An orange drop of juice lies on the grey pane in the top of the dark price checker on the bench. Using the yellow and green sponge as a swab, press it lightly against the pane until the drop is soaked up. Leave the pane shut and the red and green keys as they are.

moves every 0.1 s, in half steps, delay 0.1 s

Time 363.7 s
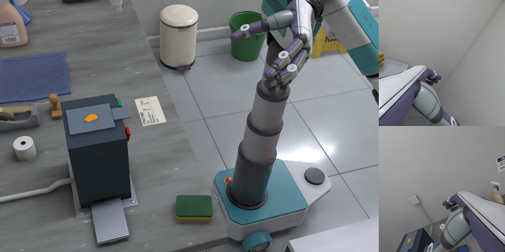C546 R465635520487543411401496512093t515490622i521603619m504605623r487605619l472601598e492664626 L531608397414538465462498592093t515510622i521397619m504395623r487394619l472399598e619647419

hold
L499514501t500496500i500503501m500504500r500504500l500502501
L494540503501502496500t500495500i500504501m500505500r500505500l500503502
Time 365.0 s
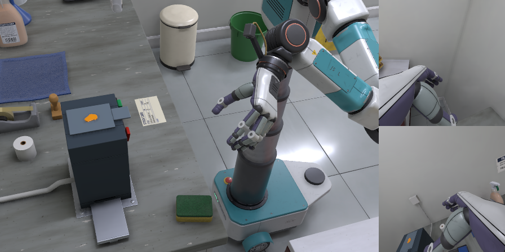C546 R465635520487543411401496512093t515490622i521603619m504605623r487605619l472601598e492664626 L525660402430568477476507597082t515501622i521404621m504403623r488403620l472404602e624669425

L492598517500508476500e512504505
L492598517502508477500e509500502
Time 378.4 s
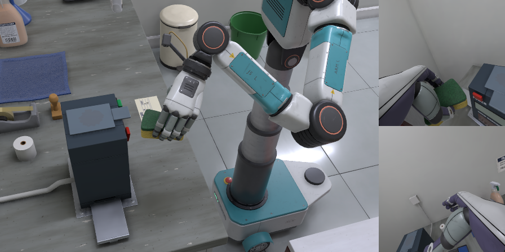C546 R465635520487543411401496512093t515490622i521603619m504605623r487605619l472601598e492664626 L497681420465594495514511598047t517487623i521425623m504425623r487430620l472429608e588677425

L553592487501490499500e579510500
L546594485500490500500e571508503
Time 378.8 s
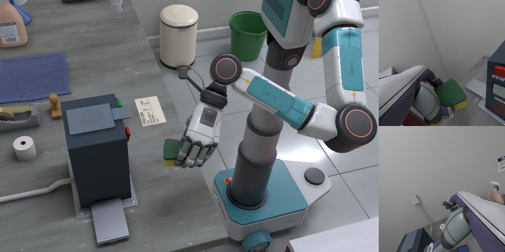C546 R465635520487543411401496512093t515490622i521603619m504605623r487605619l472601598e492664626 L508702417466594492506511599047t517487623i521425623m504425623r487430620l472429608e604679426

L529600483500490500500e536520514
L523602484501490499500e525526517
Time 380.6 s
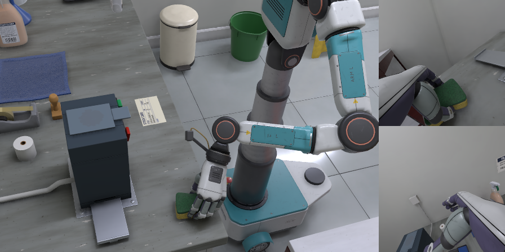C546 R465635520487543411401496512093t515490622i521603619m504605623r487605619l472601598e492664626 L514743412467594490499510599048t517487623i521425623m504424623r487429620l472429608e612690434

Lt498510500i500484499m500484500r500480500l500482496
L500498500t499511499i500483498m500483499r500480499l499480495
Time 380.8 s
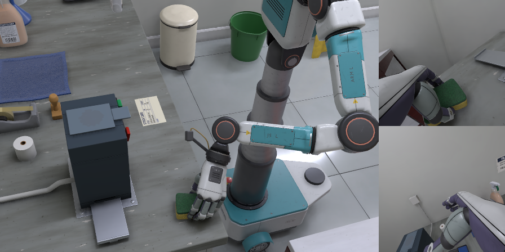C546 R465635520487543411401496512093t515490622i521603619m504605623r487605619l472601598e492664626 L514743412467594490499510599061t516492623i521417623m504416623r487419621l472419607e612690434

Lt499509498i500487498r500484498l500487495
Lt500504499i500494499r500492499
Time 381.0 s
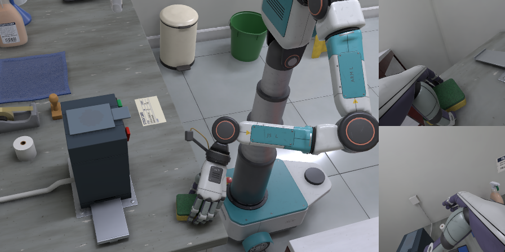C546 R465635520487543411401496512093t515490622i521603619m504605623r487605619l472601598e492664626 L514743412467594490499510599078t515499622i521406622m504406623r487407619l471408603e612690434

Li500499500r500498500
hold
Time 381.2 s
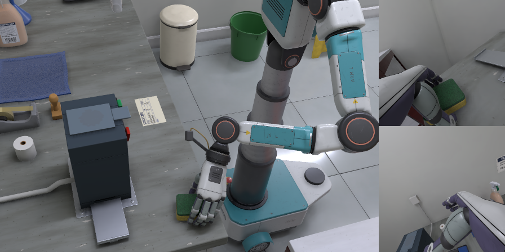C546 R465635520487543411401496512093t515490622i521603619m504605623r487605619l472601598e492664626 L514743412467594490499510599081t515500622i521405621m504405622r487404619l472406602e612690434

hold
hold
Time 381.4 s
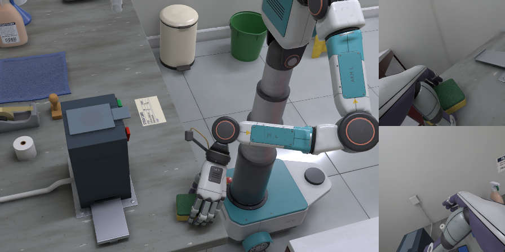C546 R465635520487543411401496512093t515490622i521603619m504605623r487605619l472601598e492664626 L514743412467594490499510599080t515500622i521405622m504405622r487405619l472406602e612690434

L504490501
L510474504
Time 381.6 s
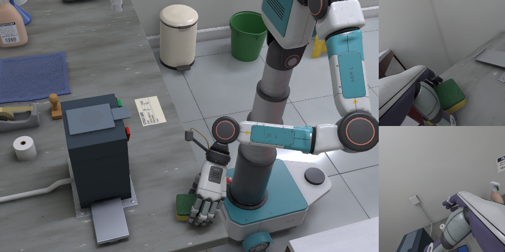C546 R465635520487543411401496512093t515490622i521603619m504605623r487605619l472601598e492664626 L514742412467594490499510599080t515500622i521405622m504405622r487405619l472406602e612690433

L516454506
L521440506e516460477
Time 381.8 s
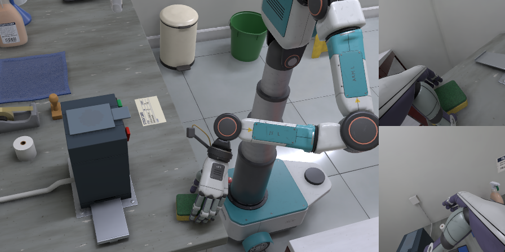C546 R465635520487543411401496512093t515490622i521603619m504605623r487605619l472601598e492664626 L516737412466594490499510599080t515500622i521405622m504405622r487405619l472406602e614687432

L524432506e519452474
L526428507e520448475
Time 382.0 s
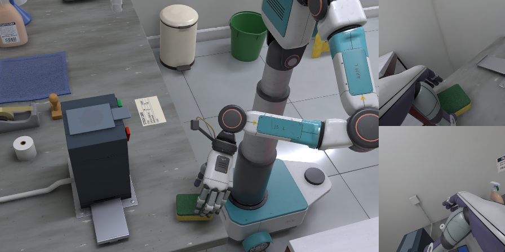C546 R465635520487543411401496512093t515490622i521603619m504605623r487605619l472601598e492664626 L519730413466594490499510599080t515500622i521405622m504405622r487405619l472406602e616682429

L524432509e518448478
L520442508e513454482
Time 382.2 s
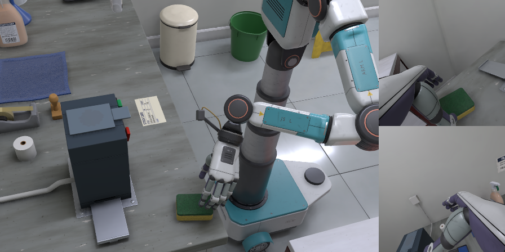C546 R465635520487543411401496512093t515490622i521603619m504605623r487605619l472601598e492664626 L521722414466594490499510599080t515500622i521405622m504405622r487405619l472406602e618676427

L514462505e508468488
L507484501
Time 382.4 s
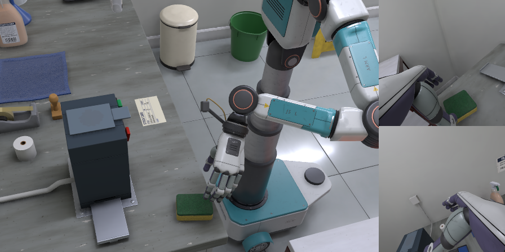C546 R465635520487543411401496512093t515490622i521603619m504605623r487605619l472601598e492664626 L523717415466594490499510599080t515500622i521405622m504405622r487405619l472406602e619672425

hold
hold
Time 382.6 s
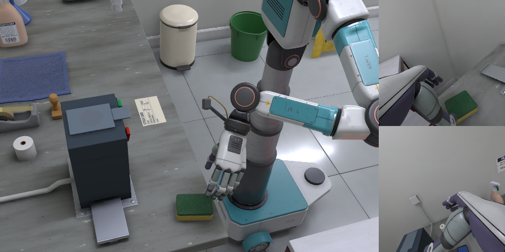C546 R465635520487543411401496512093t515490622i521603619m504605623r487605619l472601598e492664626 L523717415467594490499510599080t515500622i521405622m504405622r487405619l472406602e619672425

L500498500
hold
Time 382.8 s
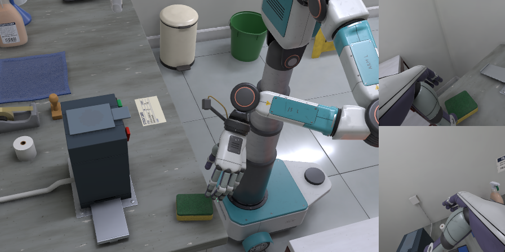C546 R465635520487543411401496512093t515490622i521603619m504605623r487605619l472601598e492664626 L523717415467594490499510599080t515500622i521405622m504405622r487405619l472406602e619672425

hold
hold
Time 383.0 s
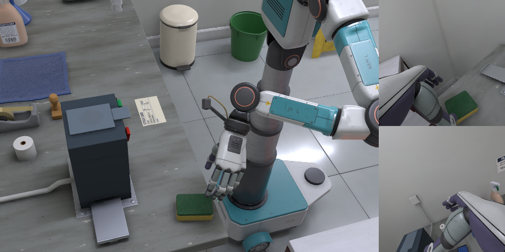C546 R465635520487543411401496512093t515490622i521603619m504605623r487605619l472601598e492664626 L523717415467594490499510599080t515500622i521405622m504405622r487405619l472406602e619672425

hold
hold
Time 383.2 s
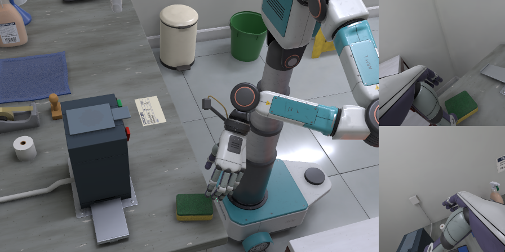C546 R465635520487543411401496512093t515490622i521603619m504605623r487605619l472601598e492664626 L523717415467594490499510599080t515500622i521405622m504405622r487405619l472406602e619672425

hold
hold
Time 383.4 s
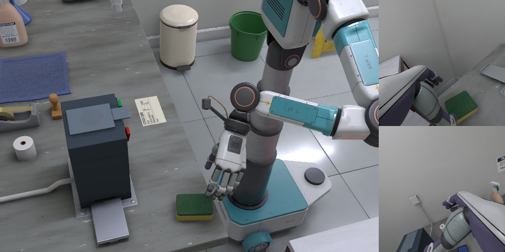C546 R465635520487543411401496512093t515490622i521603619m504605623r487605619l472601598e492664626 L523717415467594490499510599080t515500622i521405622m504405622r487405619l472406602e619672425

hold
hold
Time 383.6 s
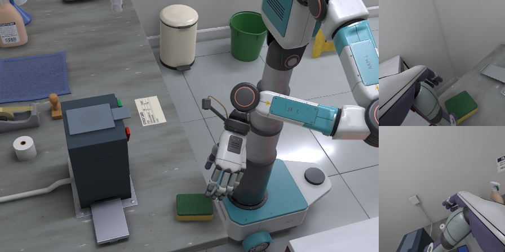C546 R465635520487543411401496512093t515490622i521603619m504605623r487605619l472601598e492664626 L523717415467594490499510599080t515500622i521405622m504405622r487405619l472406602e619672425

hold
hold
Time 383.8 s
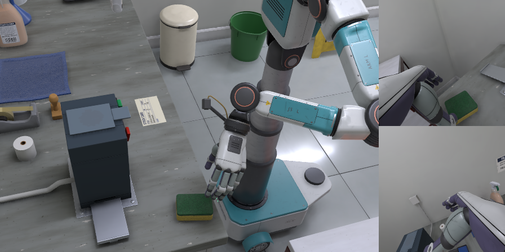C546 R465635520487543411401496512093t515490622i521603619m504605623r487605619l472601598e492664626 L523717415467594490499510599080t515500622i521405622m504405622r487405619l472406602e619672425

hold
hold
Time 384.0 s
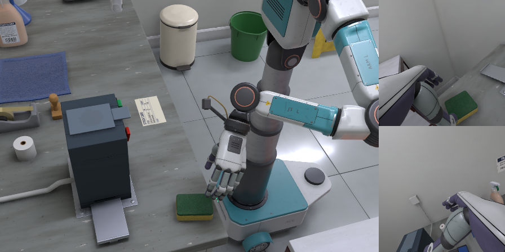C546 R465635520487543411401496512093t515490622i521603619m504605623r487605619l472601598e492664626 L523717415467594490499510599080t515500622i521405622m504405622r487405619l472406602e619672425

done
